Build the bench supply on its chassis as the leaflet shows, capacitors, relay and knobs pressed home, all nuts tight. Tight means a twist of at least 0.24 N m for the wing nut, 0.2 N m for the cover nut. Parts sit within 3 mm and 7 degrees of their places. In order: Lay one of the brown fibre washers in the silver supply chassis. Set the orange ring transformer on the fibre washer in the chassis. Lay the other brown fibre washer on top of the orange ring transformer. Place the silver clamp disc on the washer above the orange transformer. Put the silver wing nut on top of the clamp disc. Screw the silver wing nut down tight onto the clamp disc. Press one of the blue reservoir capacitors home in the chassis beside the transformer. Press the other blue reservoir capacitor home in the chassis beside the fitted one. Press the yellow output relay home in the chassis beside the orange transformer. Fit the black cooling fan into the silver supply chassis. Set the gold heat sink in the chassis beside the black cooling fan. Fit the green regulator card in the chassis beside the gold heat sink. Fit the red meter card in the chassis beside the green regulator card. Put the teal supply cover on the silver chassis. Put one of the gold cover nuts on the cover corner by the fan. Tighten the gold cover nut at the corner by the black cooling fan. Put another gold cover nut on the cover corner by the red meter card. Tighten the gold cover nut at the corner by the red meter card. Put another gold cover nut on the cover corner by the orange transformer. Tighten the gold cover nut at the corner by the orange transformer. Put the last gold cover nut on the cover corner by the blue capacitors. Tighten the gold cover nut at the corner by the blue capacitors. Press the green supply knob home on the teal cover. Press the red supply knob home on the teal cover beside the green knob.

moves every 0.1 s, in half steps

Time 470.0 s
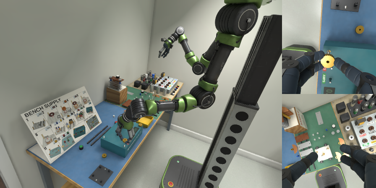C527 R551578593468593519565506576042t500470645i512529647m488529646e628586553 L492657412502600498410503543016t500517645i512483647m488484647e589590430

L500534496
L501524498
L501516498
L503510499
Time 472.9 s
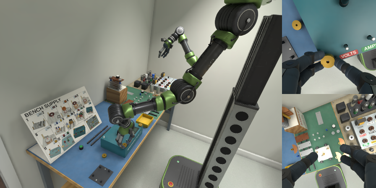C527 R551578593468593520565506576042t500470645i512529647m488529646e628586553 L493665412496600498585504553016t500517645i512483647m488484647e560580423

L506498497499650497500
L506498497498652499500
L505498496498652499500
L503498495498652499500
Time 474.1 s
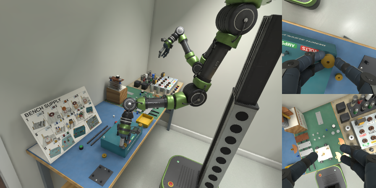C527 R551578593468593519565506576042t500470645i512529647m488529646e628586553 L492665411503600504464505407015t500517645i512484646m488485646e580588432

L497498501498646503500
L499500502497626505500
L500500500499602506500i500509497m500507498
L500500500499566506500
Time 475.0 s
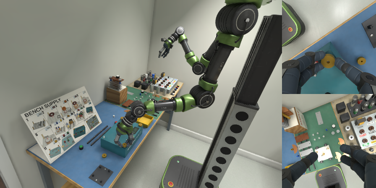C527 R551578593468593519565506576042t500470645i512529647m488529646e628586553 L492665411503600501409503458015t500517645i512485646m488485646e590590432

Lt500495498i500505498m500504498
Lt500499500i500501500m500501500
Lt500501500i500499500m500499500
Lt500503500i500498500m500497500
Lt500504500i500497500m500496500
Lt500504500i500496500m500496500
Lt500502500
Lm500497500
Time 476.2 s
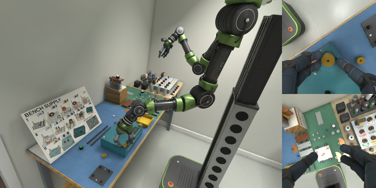C527 R551578593468593519565506576042t500470645i512529647m488529646e628586553 L492664411503600501409503458027t500523645i512478647m488478647e590590432

L503474499500436500500
L503484499501402498500
L503490499500374500500
L504496498500358500500
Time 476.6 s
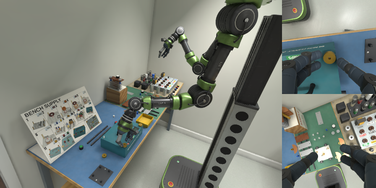C527 R551578593468593519565506576042t500470645i512529647m488529646e628586553 L492661411503600503437504423028t500523645i512478647m488478647e587590432

L502496497497350501500
L502498497497350501500
L503498499498350499500
L503498499498350499500
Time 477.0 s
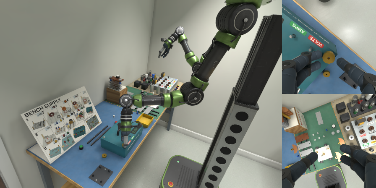C527 R551578593468593519565506576042t500470645i512529647m488529646e628586553 L493661411499600504514504401028t500523645i512478647m488478647e575587432

L503498499500350500500
L501502498502352501500
L498508499502352504500
L494520499504352509500
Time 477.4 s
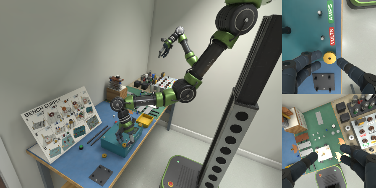C527 R551578593468593519565506576042t500470645i512529647m488529646e628586553 L492662411495600502582505443028t500523645i512478647m488478647e564583430

L492522498504362509500
L496516500503382506500
L497508501502400504500t500499500
L498502503503412502500t500497500
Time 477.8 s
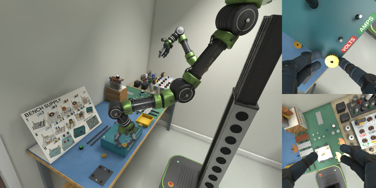C527 R551578593468593520565506576042t500470645i512529647m488529646e628586553 L491665411490600498598510516031t500526646i512478647m488478647e560581426

L500494504503408499500
L506482506505390496500
L510474503507372492500t500496499
L511474501508360493500t500496499
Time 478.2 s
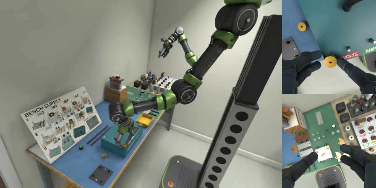C527 R551578593468593519565506576042t500470645i512529647m488529646e628586553 L491663412494600495578508562029t500524646i512478647m488478647e562581424

L511480501508354493500
L508488502506352497500t500501500
L503494502504352500500
L502496501502350501500
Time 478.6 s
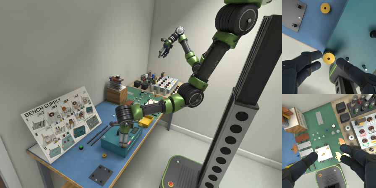C527 R551578593468593520565506576042t500470645i512529647m488529646e628586553 L492661412500600496498504600028t500523645i512478647m488478647e571585424

L502498501502350501500
L503498499502350501500
L503498499502350501500
L503498499501350503500
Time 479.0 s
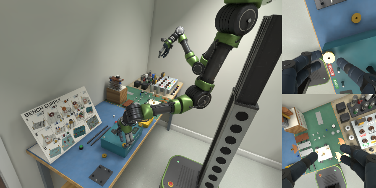C527 R551578593468593520565506576042t500470645i512529647m488529646e628586553 L492661412504600498424505565028t500523645i512478647m488478647e583589428

L500498500501360503500
L500498500500384504500
L497502501500416504500
L499512502500450504500
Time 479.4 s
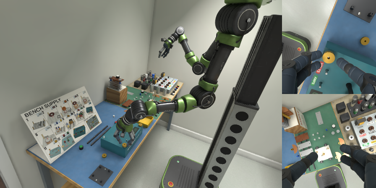C527 R551578593468593519565506576042t500470645i512529647m488529646e628586553 L492661412503600500400503509028t500523645i512478647m488478647e590590431

L500520500499476502500
L503522499
L503516499
hold
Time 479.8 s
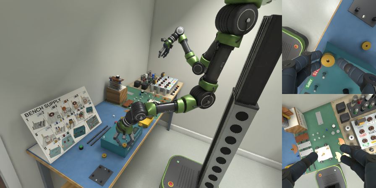C527 R551578593468593519565506576042t500470645i512529647m488529646e628586553 L492664412503600500400503502028t500523645i512478647m488478647e590590431

hold
hold
Lt500497500i500504500m500504500
Lt500495500i500505500m500505500
Li500505500m500505500
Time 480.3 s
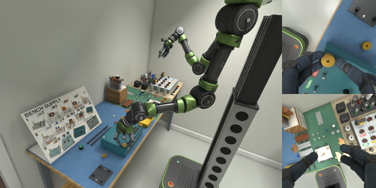C527 R551578593468593519565506576042t500470645i512529647m488529646e628586553 L492664412503600500400503503023t500521645i512481647m488480647e590590431

Lt500495500i500505500m500505500
Lt500501500i500506500m500506500
Lt500497499i500503499m500503499
L501500498t500493497i500505497m500505497
Lt500488495i500507496m500507496
Li500507497m500507497
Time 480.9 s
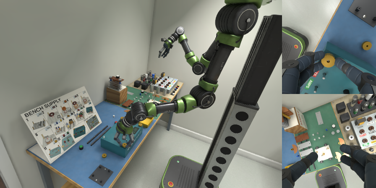C527 R551578593468593519565506576042t500470645i512529647m488529646e628586553 L492665412503600500400503503017t500518645i512484646m488483646e590590431

Lt500490497
Lm500508497
Li500508497
L503498499500502500500
L502498501500522500500
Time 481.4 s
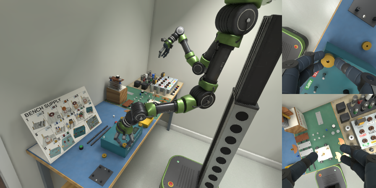C527 R551578593468593519565506576042t500470645i512529647m488529646e628586553 L492665412503600500400503503017t500518645i512484646m488483646e590590431

L500498500500546500500
L501498503500582500500
L501498503500610500500
L502498504502632501500
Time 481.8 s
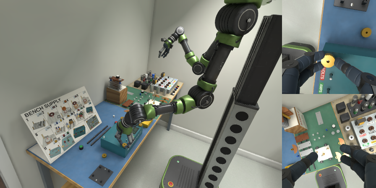C527 R551578593468593519565506576042t500470645i512529647m488529646e628586553 L492665412504600498411504546017t500518645i512484646m488483646e587590430

L502498504502644501500
L502498504502648501500
L503498502502650501500
L505498503502650501500
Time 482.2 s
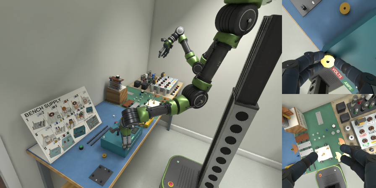C527 R551578593468593520565506576042t500470645i512529647m488529646e628586553 L492665412501600496472504596017t500517645i512484646m488483646e577587426

L506498501503652499500
L506498501503652499500
L505498498501650498500
L505498498501650498500
